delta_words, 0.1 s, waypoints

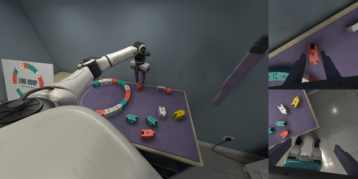R 245 152 95, 0 100 0, 70 0 -72, 128. L 46 410 578, 5 100 8, 80 0 -60, 44. Base. Head 46 40. Camera 488, 0 64 76, 100 0 0

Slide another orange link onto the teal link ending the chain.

R right 0 L down 12 away 1 cw 1 B500500500 E498500
